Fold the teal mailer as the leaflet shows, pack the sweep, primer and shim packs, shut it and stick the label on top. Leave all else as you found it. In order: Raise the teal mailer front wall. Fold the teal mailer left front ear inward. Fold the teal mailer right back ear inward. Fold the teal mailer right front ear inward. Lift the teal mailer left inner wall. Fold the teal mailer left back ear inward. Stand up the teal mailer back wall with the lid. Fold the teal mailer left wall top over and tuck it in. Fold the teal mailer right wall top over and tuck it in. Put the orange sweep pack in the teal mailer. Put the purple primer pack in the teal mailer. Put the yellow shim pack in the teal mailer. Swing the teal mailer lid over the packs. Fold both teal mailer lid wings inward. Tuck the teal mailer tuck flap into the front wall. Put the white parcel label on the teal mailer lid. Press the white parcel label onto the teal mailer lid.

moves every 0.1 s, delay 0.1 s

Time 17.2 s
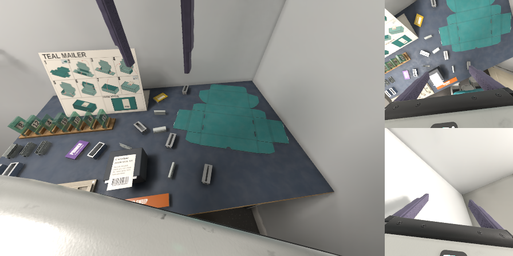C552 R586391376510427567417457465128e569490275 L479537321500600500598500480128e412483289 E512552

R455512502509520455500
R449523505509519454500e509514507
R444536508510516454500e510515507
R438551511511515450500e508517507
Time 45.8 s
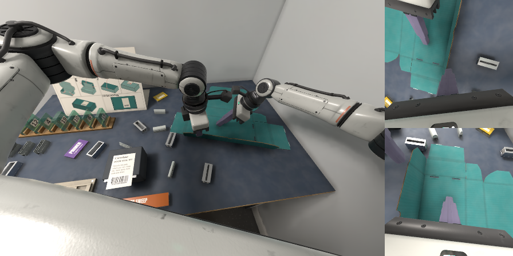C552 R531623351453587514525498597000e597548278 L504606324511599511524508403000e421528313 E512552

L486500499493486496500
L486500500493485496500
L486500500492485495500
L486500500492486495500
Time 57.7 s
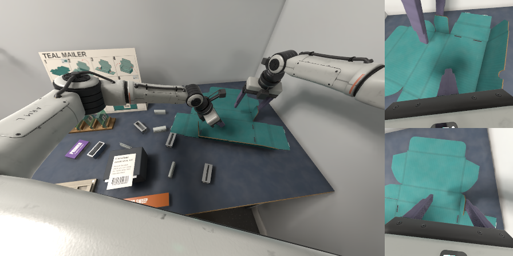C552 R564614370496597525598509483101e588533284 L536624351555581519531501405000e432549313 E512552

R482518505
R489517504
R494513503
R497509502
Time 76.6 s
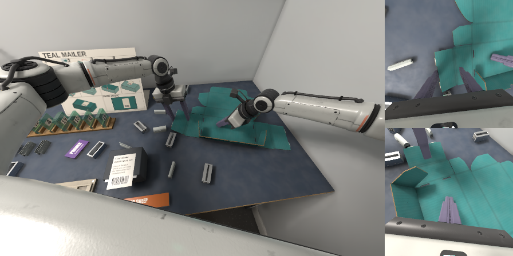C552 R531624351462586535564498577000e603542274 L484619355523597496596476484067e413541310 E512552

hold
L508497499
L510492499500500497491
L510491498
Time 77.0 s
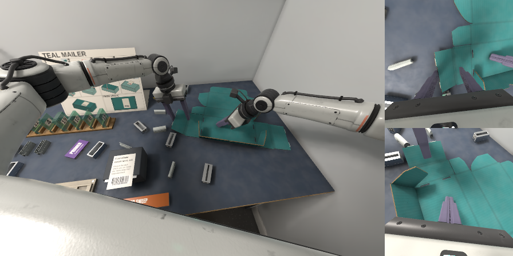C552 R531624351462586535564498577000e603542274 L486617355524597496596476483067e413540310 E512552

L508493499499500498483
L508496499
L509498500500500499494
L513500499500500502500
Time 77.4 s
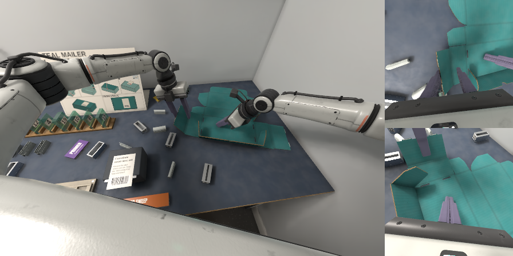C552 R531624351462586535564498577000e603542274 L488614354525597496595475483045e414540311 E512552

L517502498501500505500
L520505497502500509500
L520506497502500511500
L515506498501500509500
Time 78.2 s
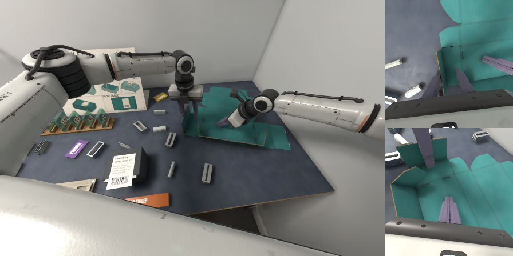C552 R531624351462586535564498577000e603542274 L494615353511599499598489483045e425537314 E512552

L487492503499500497500
L488481504
L488474506500500500500
L500484516504500500500
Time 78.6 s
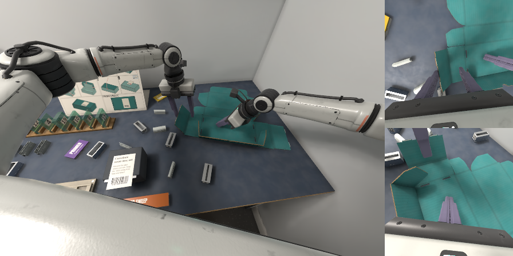C552 R531624351462586535564498577000e603542274 L488607355514599499598486483066e418534312 E512552

L514499528508499500500
L521507534510499500500e524498505
L523508536512499500500e525500505
L522506536512498500500e525504504
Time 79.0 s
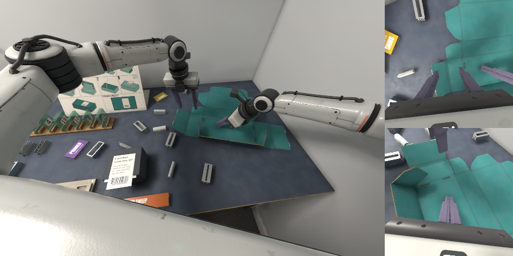C552 R531624351462586535564498577000e603542274 L496608368514598513598489482066e428534314 E512552

L520506532510498500500e524503502
L517506527509499500500
L513504522508500500500
L507504513
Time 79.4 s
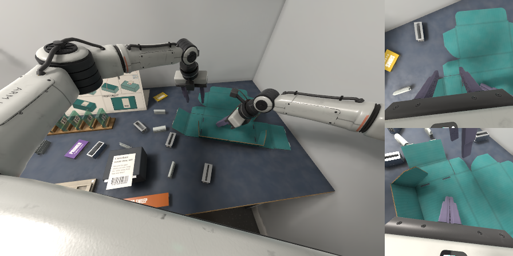C552 R531624351462586535564498577000e603542274 L504609379513596526598491482066e437535315 E512552

hold
hold
hold
R498517495 L501511502
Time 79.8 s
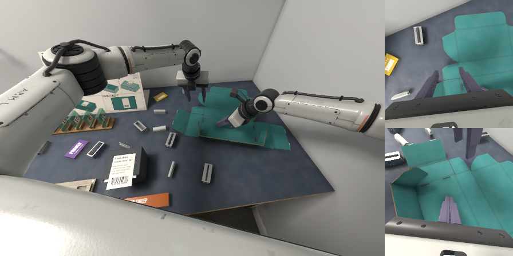C552 R531624351462586535564498577000e603542274 L504610380513595527598491482066e438535315 E512552

L501522503
R498518495 L501526503500499500500
L501525503
L502525502
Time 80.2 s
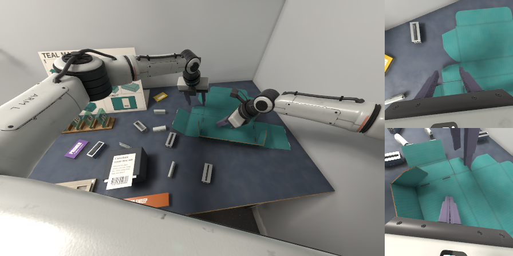C552 R531624351462585535564498577000e604542274 L505619381513595528598491483066e440541315 E512552

L502523501
L501514501
hold
L503504501
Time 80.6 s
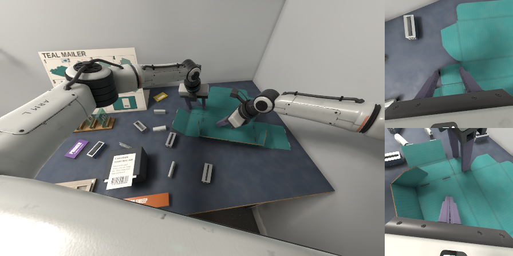C552 R531624351461585535564497577000e604542274 L505624381513595528598492483066e442544315 E512552

L506504501
L508504500
L510504499
L508503499
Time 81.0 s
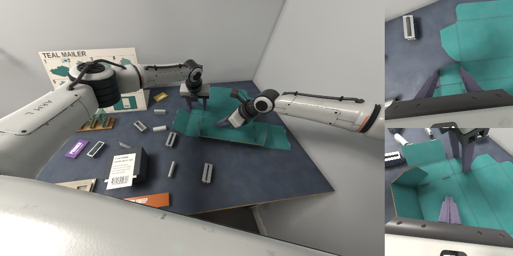C552 R531624351462585535564497577000e604542274 L507625381512595528598493484067e444544314 E512552

L507502500
L507497499
L507492499
L508487499e498491501
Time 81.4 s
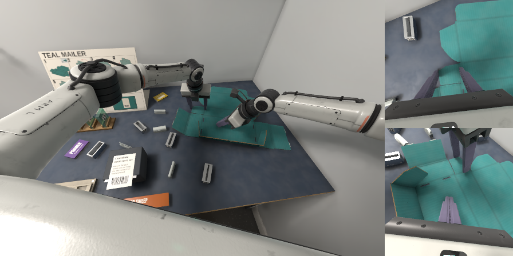C552 R531624351462585535564498577000e604542274 L507623381511595528598493484067e444543314 E512552

L511484499e502487501
L514482498e505488501
L518481497
L521483497
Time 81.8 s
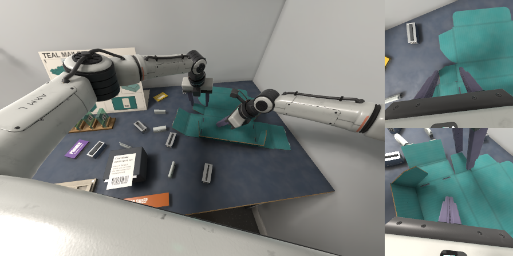C552 R531624351462585535564497577000e604542274 L509616381511595528598493484067e445539315 E512552

L521487497
L507493499
L491500502
L481511505
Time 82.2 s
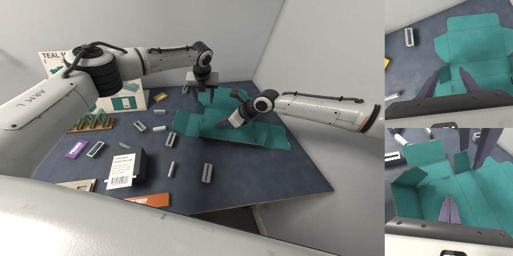C552 R531624351461585535564498577000e603542274 L513610380512595528598492483066e447536315 E512552

R498518495 L479521506
L488526504
L498524502
L507512500
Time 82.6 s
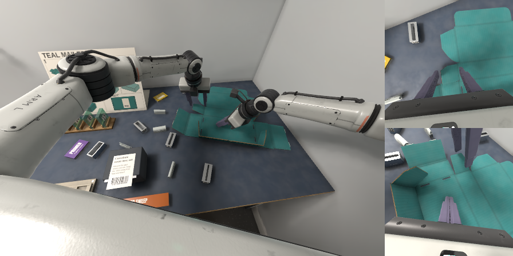C552 R531624351462585535564498577000e604542274 L506618381513595528598491483066e441540315 E512552

R498518495 L514499499
L517491498
L519488497
R498518495 L520489497
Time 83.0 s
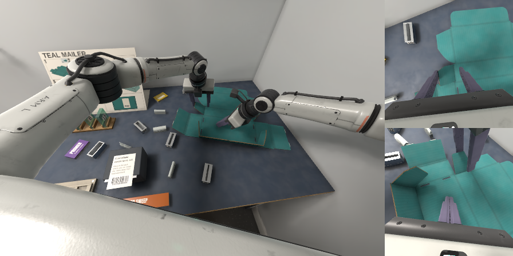C552 R531624351462585535564498577000e604542274 L512616380513595528598492483066e447540315 E512552

L520491498
L523496497e521495497
L526501497
L527506497
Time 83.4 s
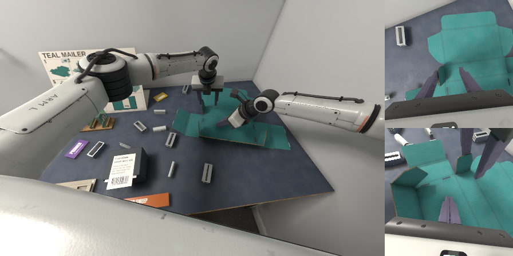C552 R531624351461585535564498577000e604542274 L522613378513595528598491483066e456539313 E512552

L526512497
L522517498
L516518499
L509515500
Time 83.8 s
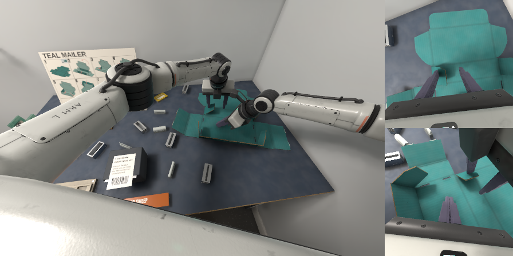C552 R531624351461585535564498577000e603542274 L531618376513595527598491483066e466542310 E512552

L505511501
L502507501
L501501501
L499485502
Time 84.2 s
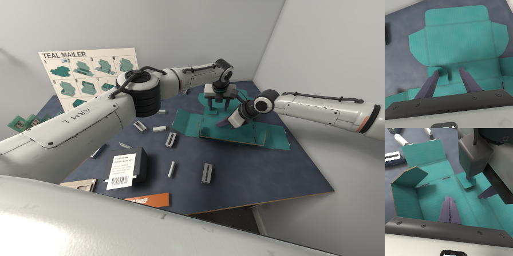C552 R531624351461585535564498577000e604542274 L533622376513595528598491483066e470545308 E512552

L496468503
L494460503
L494461502e487475506
L496477502
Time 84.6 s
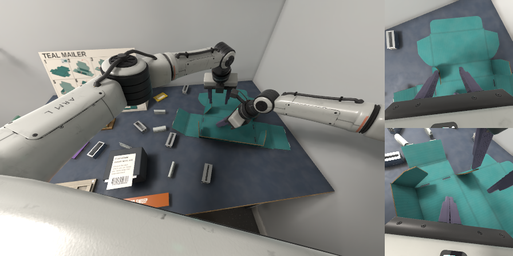C552 R531624351461585535564498577000e604542274 L531605376513595528598491483066e464535311 E512552

L498494502
hold
hold
hold
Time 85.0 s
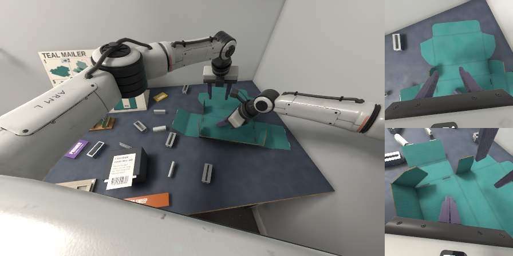C552 R531624351461585535564498577000e604542274 L531602377513595528598491483066e464534311 E512552

hold
L500503502
hold
hold
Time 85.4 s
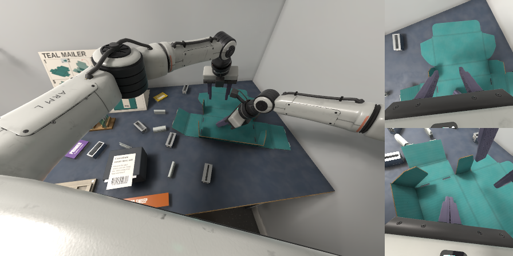C552 R531624351461585535564498577000e604542274 L531603377513595528598491483066e464534311 E512552

hold
R500519494 L482501501500500499493
R501519494 L463500501501500499500
L456498503501500498500
L463500502
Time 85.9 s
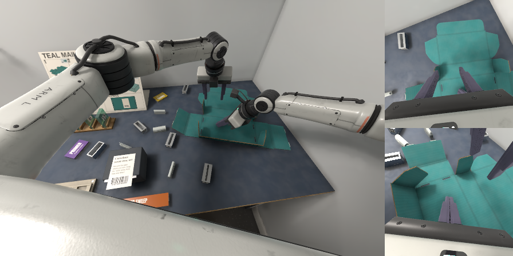C552 R531624351461585535564498577000e604542274 L521602376514594529598490483066e447533315 E512552

L480508503499500500493e480501501
L496517506e502505500
L503521507499500500493e509508500
L503520507
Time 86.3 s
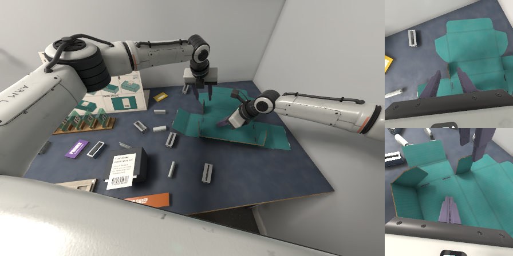C552 R531624351461585535564498577000e604542274 L513606378515594529598489483046e443535315 E512552

L503521507500500500493
L504521508
L503514505500500500493
hold
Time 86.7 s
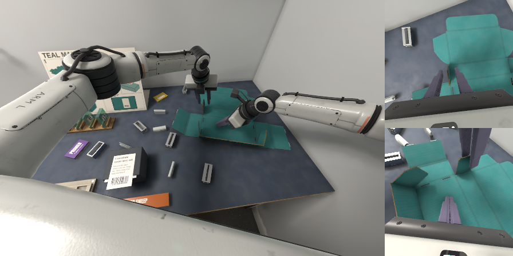C552 R531624351461585535564498577000e604542274 L515614380516594529598489483038e446538315 E512552

hold
L500502502500500501493
L500502502
L500502501500500500493
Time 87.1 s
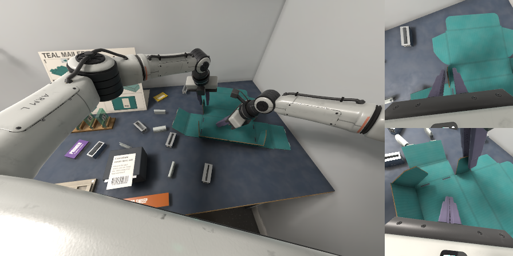C552 R531624351461585535564498577000e604542274 L515615381515594529598489483024e447539314 E512552

L500501501
L500501501500500500493
hold
L500502502499500500497
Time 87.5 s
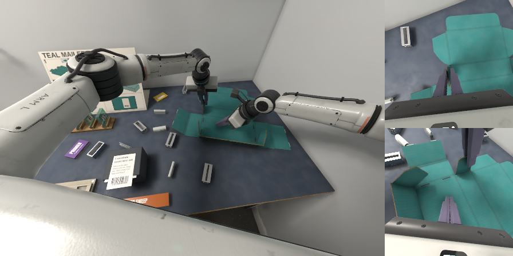C552 R531624351461585535564498577000e604542274 L515614380515594530598490483010e446539315 E512552

hold
L501502501500500500497
hold
hold
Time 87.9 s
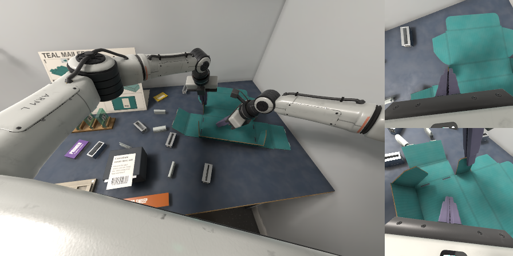C552 R531624351461585535564498577000e604542274 L515614381515594529598489483002e447539314 E512552

hold
R502520495 L499500497
L499497493499501501504
R502520496 L498495486498502502500
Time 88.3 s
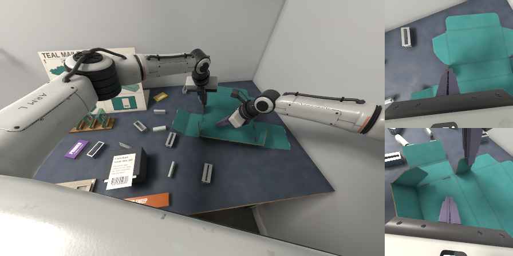C552 R531624351461585535564498577000e604542274 L514614380516594531598490482002e445539314 E512552

L497493480498503503500
L496495476497503503504
R500501501500500500500 L500501501500500500500
L502504510
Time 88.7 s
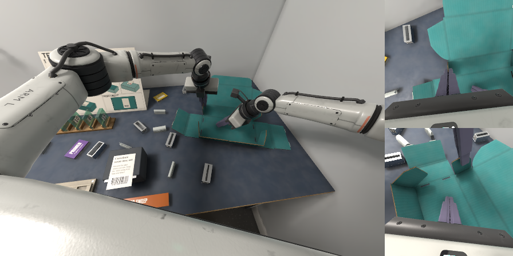C552 R531624350460585534564499577000e604542274 L514612375514594532598492480003e441536315 E512552

hold
hold
hold
R500502500
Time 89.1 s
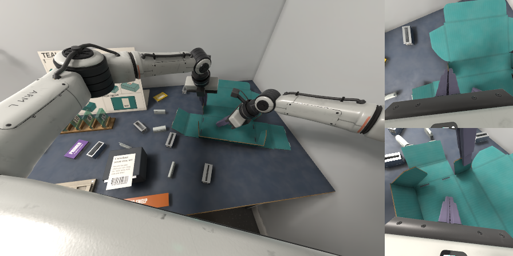C552 R531624351460585535564498577000e604542273 L514612376514594531598492480002e442537314 E512552

R500505499
R500508498
R501511497
R501514497
R501515496 L500501499
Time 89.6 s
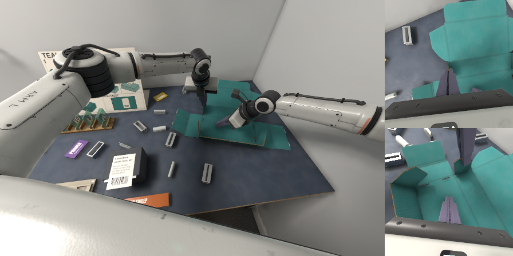C552 R531624351460584536564498577000e605543273 L514612376514594532598492480002e442537315 E512552

L500500497
L499499495
L499499493
L499499492
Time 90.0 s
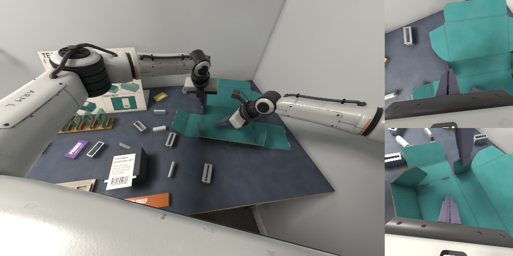C552 R531624351459584536564498577000e605543273 L513612375515593534598491480002e440537315 E512552

L500499492
L500499492
L500499491
hold
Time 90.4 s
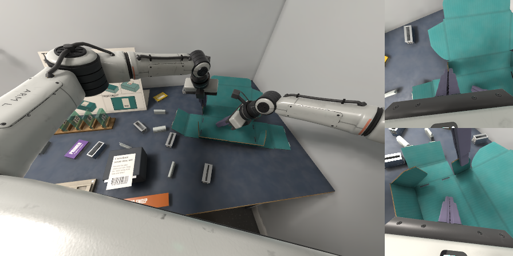C552 R531624350459584536564498577000e605543273 L513611373515593534598492480002e438536315 E512552

hold
hold
R502515499
R502516499 L501500496
R502516500 L500500493
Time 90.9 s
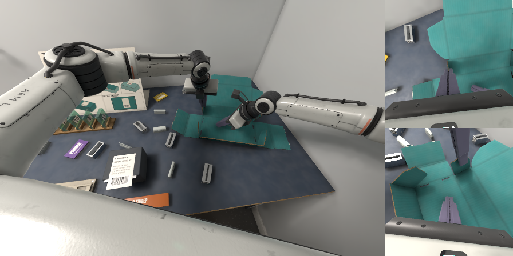C552 R531624350459584536564498577000e605543273 L513611373514593534598492480002e438536315 E512552

R502516501 L500499491
L500500490
L500500489
L500500489
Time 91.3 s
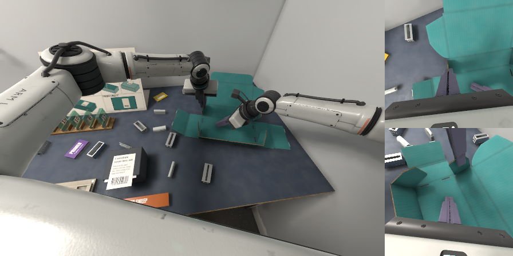C552 R531624351459584535564499577000e605543273 L512611370514593534598492480003e436535315 E512552

L500501489
L500501489e496496500
L500502489e496496500
L500502488e498498500
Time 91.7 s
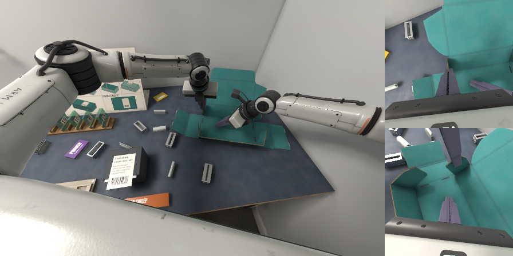C552 R531624351459584535564499577000e604543273 L512611367514593534598493480003e434534315 E512552

L500502489
L501502492
L501502494
hold
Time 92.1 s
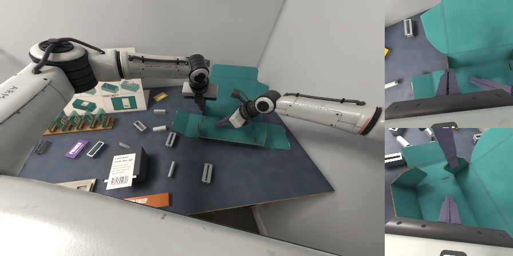C552 R531624351459584535564499577000e605543273 L511611365514593534598493480003e434534315 E512552

hold
L501503493
L500504490
L500505488
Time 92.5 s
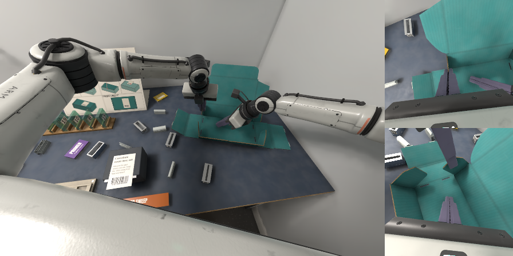C552 R531624351459584535564499577000e604543273 L511611364514593535598493480003e433534315 E512552

L500506488
L500507488
L499508488
L499509489
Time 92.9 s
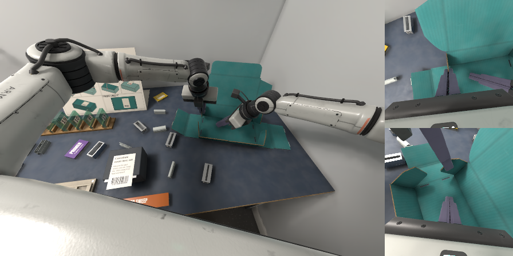C552 R531624351459584535564499577000e604543274 L511612361514593535598493479003e432534315 E512552

R502516500 L499510489
L499511489
L499512490
L499512490
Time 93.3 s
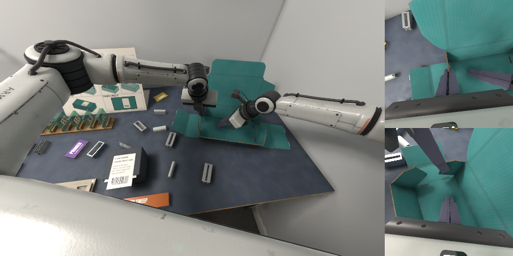C552 R531624351459584535564498577000e605543274 L511614358514593535598493479003e431535315 E512552

R502516499 L499513491
L499513493
L499513495
L500514496
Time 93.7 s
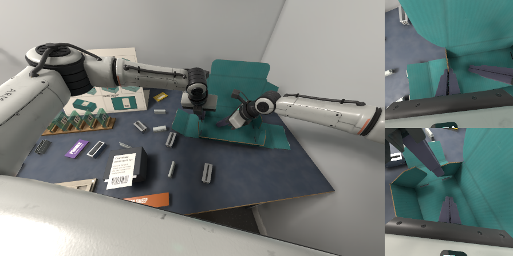C552 R531624351459584536564498577000e605543274 L510616354513593533598493479003e430536315 E512552

R502516498 L500514498
L500512500
hold
hold
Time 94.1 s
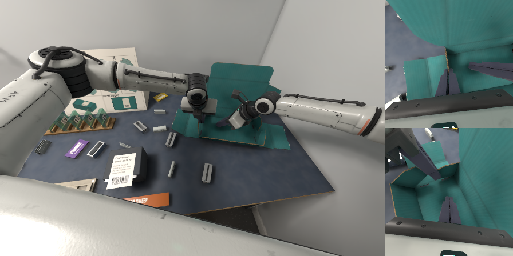C552 R531624351459584536564498577000e605543274 L510619352513593533598493480003e430537315 E512552

hold
R501512498
R501508499
R501504499 L499507503
R503498499498499498500
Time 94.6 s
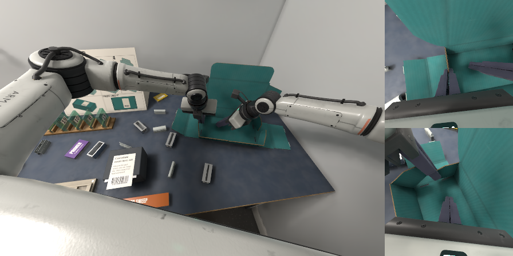C552 R531624351460584536564498577000e605543273 L510619352513594533598493480004e430537314 E512552

R515490497496495495500 Le499500500
R528482495494491491500 L500506502
R533476495493488489500e501478501
R533475495493487489540 L500505500
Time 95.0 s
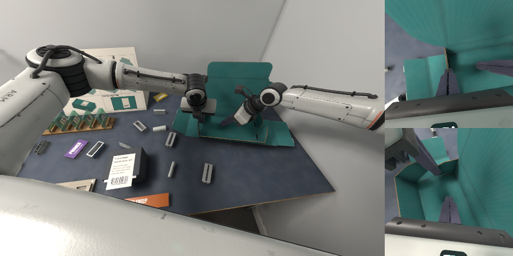C552 R539618349465590527556497583000e606536273 L510619352514593533598492480002e429536314 E512552

R533475493492487489540
R535476491492488488540
R535479489493488488540
R536481487493488489540e499483500
